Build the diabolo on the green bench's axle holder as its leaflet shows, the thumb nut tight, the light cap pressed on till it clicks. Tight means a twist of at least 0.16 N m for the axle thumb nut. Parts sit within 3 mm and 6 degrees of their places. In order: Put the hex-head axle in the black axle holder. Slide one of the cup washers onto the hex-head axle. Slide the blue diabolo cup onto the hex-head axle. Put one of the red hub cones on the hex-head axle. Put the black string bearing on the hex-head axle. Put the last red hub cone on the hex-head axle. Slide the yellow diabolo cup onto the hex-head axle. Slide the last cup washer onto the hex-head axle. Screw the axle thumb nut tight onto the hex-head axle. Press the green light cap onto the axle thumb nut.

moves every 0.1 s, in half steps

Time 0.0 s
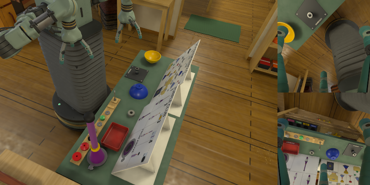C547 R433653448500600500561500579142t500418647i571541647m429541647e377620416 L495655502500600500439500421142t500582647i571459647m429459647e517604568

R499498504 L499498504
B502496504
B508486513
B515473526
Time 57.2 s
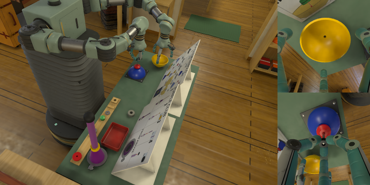C547 R514695498500600500470500596012t500486647i511507646m488508646e471640442 L555707525500600500461500408133t500575646i564463647m436463647e512634580

hold
R496512499
R496526499
R496542499
R496546499
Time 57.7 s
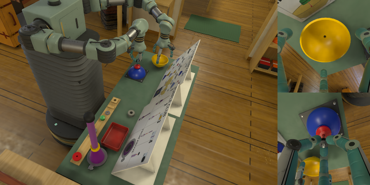C547 R513699498500600500470500596012t500486647i511507646m488508646e471643442 L555707525500600500461500408133t500575646i564463647m436463647e512634580

R499542497
R499532497t500501499i496499498m505498498
Rt500501500i499500500m502499500
Rt500499500i501500500m499500500
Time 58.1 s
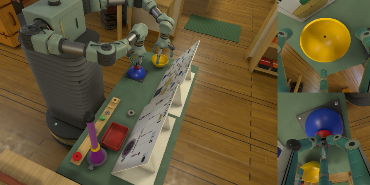C547 R514705498500600500471500596012t500486647i512507646m488507646e471647442 L555707525500600500461500408133t500575646i564463647m436463647e512634580

Rt500498500i502501500m498501500
Rt500496500i503502500m497502500
Rt500495500i504503500m496503501
Rt500495500m494503501
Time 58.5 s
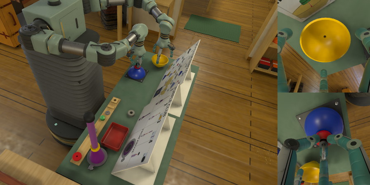C547 R514705498500600500471500596018t500482647i515509646m486509645e471647442 L555707525500600500461500408133t500575646i564463647m436463647e512634580

Rt500497500i503502501m493503502
Rm495502501
Rm500500501
Ri501500500
Rm502499500
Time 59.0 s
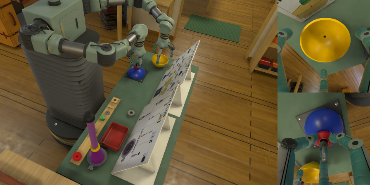C547 R514706498500600500471500596026t500479647i518510647m481511647e471647442 L555707525500600500461500408133t500575646i564463647m436463647e512634580

hold
hold
R496470499e501492503
R496444499
R496432499
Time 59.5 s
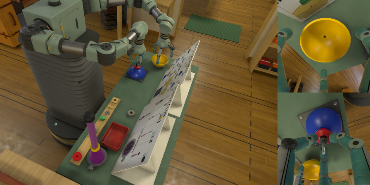C547 R514700498500600500470500596026t500479647i518510647m481511647e471645442 L555707525500600500461500408133t500575646i564463647m436463647e512635580

R497438497
R495454490
R491470476i501501500
R486480455500498500500
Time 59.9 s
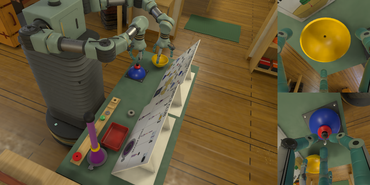C547 R513693496500600500471500596026t500479647i518511647m481511647e471640441 L555707525500600500461500408133t500575646i564463647m436463647e512635580

R480486436t500499500m499500500
R467494412
R453502397500496500500t500498500i501501500m498501500
R442510385
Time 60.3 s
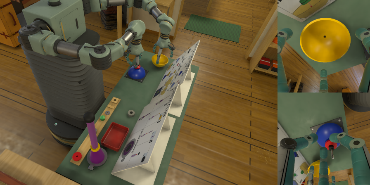C547 R507693481501600500469500595029t500477647i519511647m480511647e467639427 L555707525500600500461500408133t500575646i564463647m436463647e512635580

R437514381499496502500t500498500i502501500
R436518379499496502500
R436518379499496502500t500498500i502501500m499501500
R437518377500496500500
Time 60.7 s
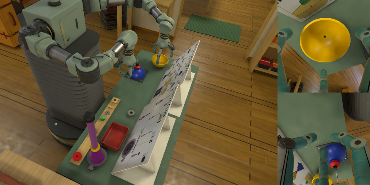C547 R497696460500600500467500594032t500475647i521512647m479512647e456641406 L555707525500600500461500408133t500575646i564463647m436463647e512635580

R437518377500496500500i502501500m498501500
R436518379500496500500t500499500e410518405
R436516379499496502500t500499500m498501500
R436516379499496502500t500499500
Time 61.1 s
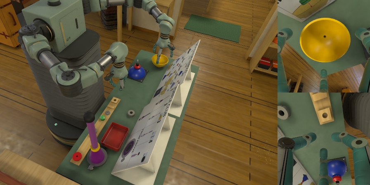C547 R486699439500600500464500593036t500474647i523513647m477513647e441644389 L555707525500600500461500408133t500575646i564463647m436463647e512635580

R436518379499496502500t500498500i501501500
R436518379500496500500m499501500
R436516379500496500500t500498500i502501500m499501500
R436516379500496500500
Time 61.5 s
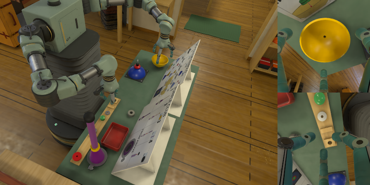C547 R476703417500600500462500592039t500472647i524514647m476514647e422644376 L555707525500600500461500408133t500575646i564463647m436463647e512635580

R436516379500494500500t500498500i502501500m498501500
R436518379t500499500
R436518379499496502500t500498500i502501500
R436518379499496502500
